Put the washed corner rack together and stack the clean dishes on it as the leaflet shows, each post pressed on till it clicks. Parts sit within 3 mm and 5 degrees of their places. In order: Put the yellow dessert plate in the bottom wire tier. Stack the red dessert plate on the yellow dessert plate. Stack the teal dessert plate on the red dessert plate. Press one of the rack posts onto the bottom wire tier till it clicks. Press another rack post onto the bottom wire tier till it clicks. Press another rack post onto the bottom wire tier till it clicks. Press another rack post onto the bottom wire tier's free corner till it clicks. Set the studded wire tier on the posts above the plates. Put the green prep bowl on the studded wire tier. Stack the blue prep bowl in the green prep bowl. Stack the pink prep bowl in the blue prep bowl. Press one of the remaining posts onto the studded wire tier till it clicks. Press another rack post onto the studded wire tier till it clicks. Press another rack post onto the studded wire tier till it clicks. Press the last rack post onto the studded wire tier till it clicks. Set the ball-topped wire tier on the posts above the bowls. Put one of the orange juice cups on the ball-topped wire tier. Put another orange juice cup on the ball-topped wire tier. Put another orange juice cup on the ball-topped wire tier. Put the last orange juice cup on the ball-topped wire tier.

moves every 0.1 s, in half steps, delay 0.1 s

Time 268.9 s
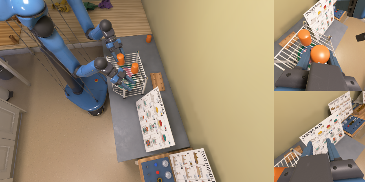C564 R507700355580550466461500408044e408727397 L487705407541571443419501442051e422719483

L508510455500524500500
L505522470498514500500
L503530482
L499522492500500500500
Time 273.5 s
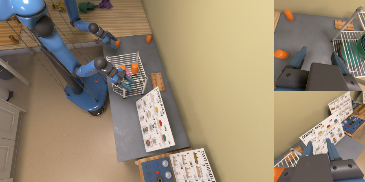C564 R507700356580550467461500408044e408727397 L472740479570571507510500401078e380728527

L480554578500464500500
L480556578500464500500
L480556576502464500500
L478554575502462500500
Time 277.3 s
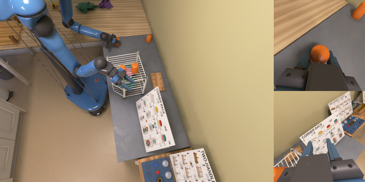C564 R507700356580550467461500408044e408727397 L469785536546571553576500435051e365726520

L505444474500510500500
L508450459500522500500
L511446441502530500500
L515438428500534498500
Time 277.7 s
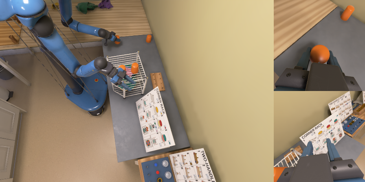C564 R507700356580550467461500408044e408727397 L470773528552571548568500427051e363725522

L515434421500536500500
L515434421500536500500
L515434421500536500500
L515434419500536500500
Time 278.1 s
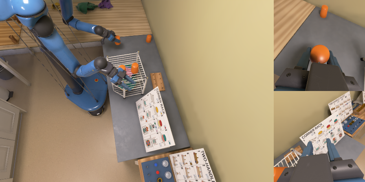C564 R507700356580550466461500408044e408727397 L473758511563571532546500411051e365725528

L515432419498536500500
L515432419498538500500
L513434419500538500500
L513434419500536500500
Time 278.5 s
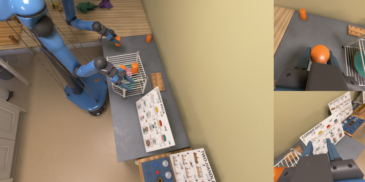C564 R507700356580550466461500408044e408727397 L476743493569571513518500402051e371726528

L513434421500536500500
L511432421500536500500
L511432419500536500500
L511434419500536500500
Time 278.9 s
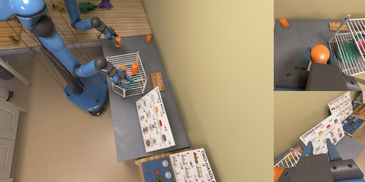C564 R507700356580550466461500408044e408727397 L478728475570571494491501400051e382729522

L511434421500536500500
L508438424500536502500
L506448432498536502500
L506460436498536500500
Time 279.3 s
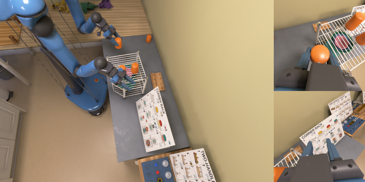C564 R507700355580550466461500408044e408727397 L480714457566571475463500407051e398729509

L506468424500532500500
L509472406500530500500
L511480396500532500500
L511492398500532500500
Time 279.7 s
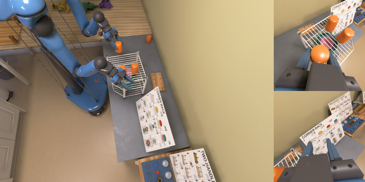C564 R507700356580550466461500408044e408727397 L482707439557571459441501419051e409727499

L507500420498530500500
L502504443498524500500
L502516468498512500500
L501526484
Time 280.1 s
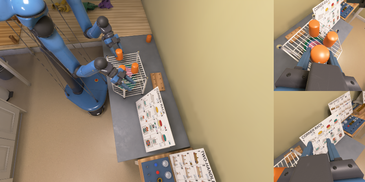C564 R508700355580550467461500408044e408727397 L484707422548571448426501432051e416724491

L499520496
L500508500500500500500
hold
L500500500
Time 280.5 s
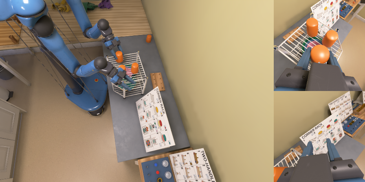C564 R507700356580550467461500408044e408727397 L484711421548571448426500433051e414724492

L500502502
L500514502
L500528502
L502532502
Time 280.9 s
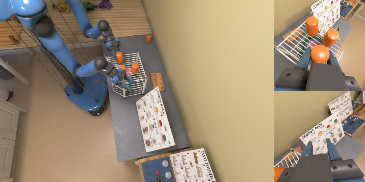C564 R507700355580550467461500408044e408727397 L484713421547571448426500433051e414725493

L502532502
L500526502
L500520500
L500512500
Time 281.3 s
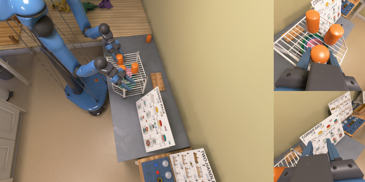C564 R507700356580550467461500408044e408727397 L484720421548571448426500433051e410726496

L498502500500500500517
hold
L500500500
hold
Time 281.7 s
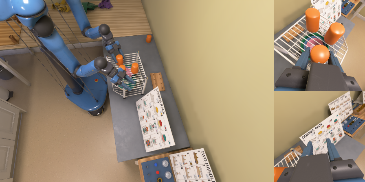C564 R507700356580550467461500408044e408727397 L484721421547571448426500433064e410726497

hold
hold
L495478505
L490454510
L489438514
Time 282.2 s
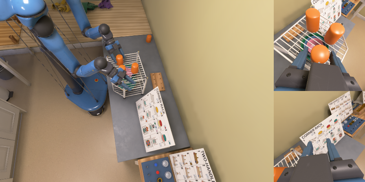C564 R507700356580550467461500408044e408727397 L484719422548571448426500433068e410726496

L490436521
L503452537500494500500
L518474554500490500510
L535488576500484500500
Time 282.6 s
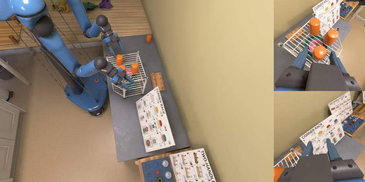C564 R507700355580550467461500408044e408727397 L482707427549571449427500431068e415724493

L544498592500480500500
L547506598500482500500
L547514600502482500500
L545524596502480500500
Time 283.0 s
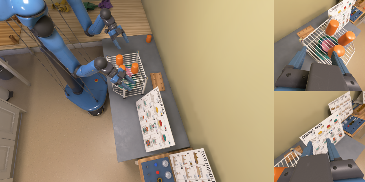C564 R507700356580550467461500408044e408727397 L491706446555571455436500423078e416725500

L544534592500478500500
L543546589500476500500
L541554587500476498500
L541556585500478498500
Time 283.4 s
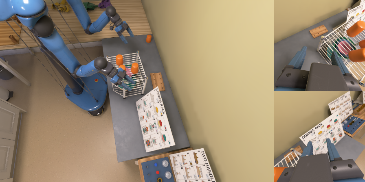C564 R507700356580550467461500408044e408727397 L501713467561571465450500413078e412727507

L539560585502478500500
L539560585502478500500
L539560585500478500500
L540560583500478498500
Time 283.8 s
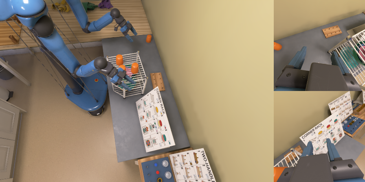C564 R507700356580550467461500408044e408727397 L510726486566571475465500406078e406729512

L540560583502480498500
L537560584502480500500
L537560584500478500500
L539560585500478498500
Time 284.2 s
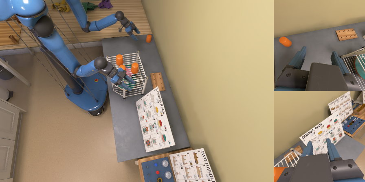C564 R507700356580550467461500408044e408727397 L519740505569571486480500402078e405729514

L540560583500478498500
L540558583500480500500
L537560584502480500500
L537560584502478500500
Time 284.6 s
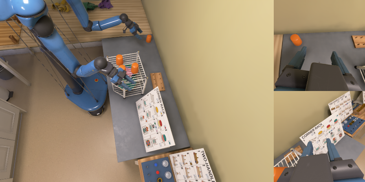C564 R507700356580550467461500408044e408727397 L528753524570571497496499400078e409728516

L538560582500478500500
L538558582500480498500
L536556580502480500500
L529544564502484500500
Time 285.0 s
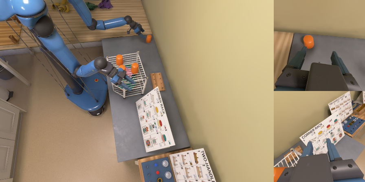C564 R507700356580550467461500408044e408727397 L536767543570571508512500401078e417726520

L521530542500488500500
L510516522
hold
L500498498
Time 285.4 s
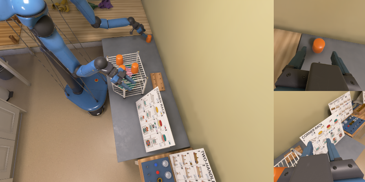C564 R508700356580550467461500408044e408727397 L541774554569571514521500402078e424723523

hold
hold
hold
L512514502
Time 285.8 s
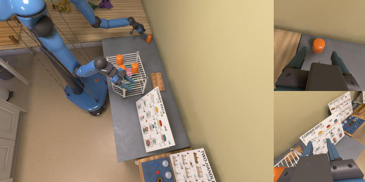C564 R507700356580550467461500408044e408727397 L541774554569571515521500402078e424723523

L523530506502500498500
L533542508
L539550509
L539548509
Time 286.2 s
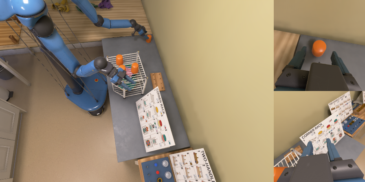C564 R507700356580550467461500408044e408727397 L547781555569570515521501402078e430721525

L531542508
L524530504
L514520503
L506508501
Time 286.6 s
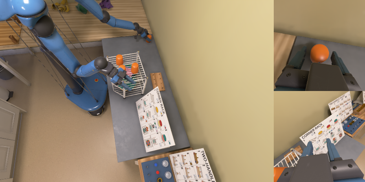C564 R508700356580550467461500408044e408727397 L554790556569570515521501402078e443713528

hold
hold
L500500500500498500460
L500500500500498500460
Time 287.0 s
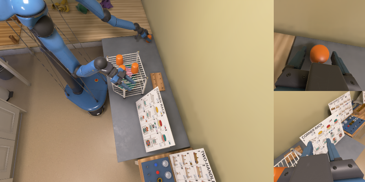C564 R507700356580550467461500408044e408727397 L554791557569570516521501402078e446711529

L500500500500500500460
hold
L500500502500500500460
L498500500500500500490
